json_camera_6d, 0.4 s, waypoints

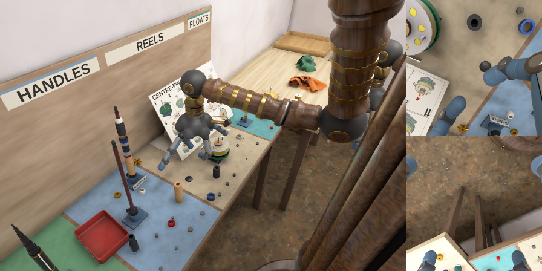R 560 -31 955, 0 78 63, -95 -20 24, 195, tips 0 -110 179, 109 0 179, 0 109 179, -109 0 179. L -28 62 940, 0 77 64, 62 50 -61, 41, tips 0 30 163, 145 0 158, 0 -30 163, -146 0 158. Base. Camera 764, 0 -78 -63
{"right": {"position": [0.560, -0.031, 0.955], "rotation": [-0.312, 0.598, -0.738, -0.950, -0.195, 0.243], "gripper": 0.195, "thumb": [0.000, -0.110, 0.179], "index": [0.109, 0.000, 0.179], "middle": [0.000, 0.109, 0.179], "ring": [-0.109, 0.000, 0.179]}, "left": {"position": [-0.028, 0.062, 0.940], "rotation": [0.784, -0.396, 0.479, 0.621, 0.497, -0.606], "gripper": 0.041, "thumb": [0.000, 0.030, 0.163], "index": [0.145, 0.000, 0.158], "middle": [0.000, -0.030, 0.163], "ring": [-0.146, 0.000, 0.158]}, "base": [0.000, 0.000, 0.000]}

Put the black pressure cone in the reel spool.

{"right": {"position": [0.560, -0.031, 0.955], "rotation": [-0.312, 0.599, -0.737, -0.950, -0.196, 0.243], "gripper": 0.195, "thumb": [0.000, -0.110, 0.179], "index": [0.109, 0.000, 0.179], "middle": [0.000, 0.109, 0.179], "ring": [-0.109, 0.000, 0.179]}, "left": {"position": [-0.058, 0.119, 0.959], "rotation": [0.914, -0.253, 0.316, 0.405, 0.575, -0.711], "gripper": 0.041, "thumb": [0.000, 0.030, 0.163], "index": [0.146, 0.000, 0.158], "middle": [0.000, -0.030, 0.163], "ring": [-0.146, 0.000, 0.158]}, "base": [0.000, 0.000, 0.001]}
